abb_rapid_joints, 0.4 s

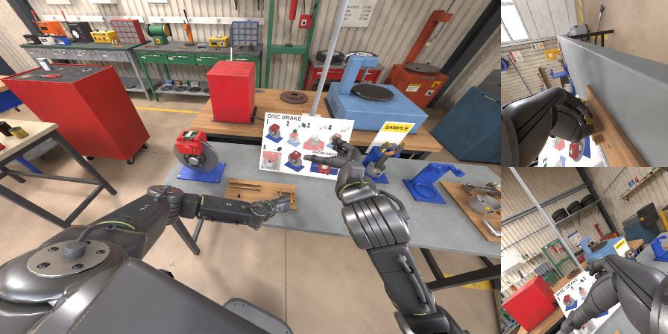R joints 32 20 -40 139 -7 -78 115, 489 -11 1192, 57 79 -23, 82 -56 9, 81, tips 13 -10 103, 18 89 104, 3 90 105, -11 90 102, -24 88 86. L joints 44 33 -89 89 -27 -34 23, 558 64 817, 81 21 -54, -25 97 0, 4, tips 12 -30 104, 20 -49 105, 5 -45 104, -8 -34 49, -18 -33 45. Torso joints 787. Base. Camera 128 31 1458, 64 27 -72, 38 -92 0
T_ROB_R: MoveAbsJ [31.6,19.7,-40.4,139.2,-6.9,-77.6,114.8], vmax, fine, tool0;
T_ROB_R: g_MoveTo 80.6;
T_ROB_R: Set_thumb [12.5,-10.3,103.3];
T_ROB_R: Set_index [17.8,89.0,104.3];
T_ROB_R: Set_middle [3.3,89.6,105.3];
T_ROB_R: Set_ring [-10.5,89.9,102.2];
T_ROB_R: Set_little [-23.7,87.8,85.8];
T_ROB_L: MoveAbsJ [44.4,32.6,-88.6,89.4,-26.6,-33.8,23.0], vmax, fine, tool0;
T_ROB_L: g_MoveTo 4.3;
T_ROB_L: Set_thumb [12.4,-30.2,104.1];
T_ROB_L: Set_index [20.1,-49.2,105.4];
T_ROB_L: Set_middle [4.7,-45.1,104.3];
T_ROB_L: Set_ring [-8.0,-33.9,49.0];
T_ROB_L: Set_little [-17.7,-33.0,44.6];
Set_torso [786.5];
Set_base [0.0,0.0,0.0];

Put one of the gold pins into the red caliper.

T_ROB_L: MoveAbsJ [50.1,35.6,-91.4,96.8,-19.3,-37.8,19.9], vmax, fine, tool0;
T_ROB_L: g_MoveTo 0.0;
T_ROB_L: Set_thumb [13.6,-38.0,101.7];
T_ROB_L: Set_index [19.0,-43.5,103.7];
T_ROB_L: Set_middle [4.7,-44.1,104.3];
T_ROB_L: Set_ring [-8.0,-34.9,48.0];
T_ROB_L: Set_little [-17.7,-34.0,43.6];
Set_base [0.1,-0.2,0.0];
